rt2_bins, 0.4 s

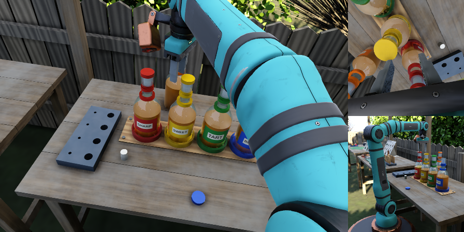R 536 18 313, 0 0 -100, -79 61 0, 45. Camera -23 169 691, 70 -19 -69, -18 -98 9

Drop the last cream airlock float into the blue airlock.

0 109 185 92 128 128 128 163
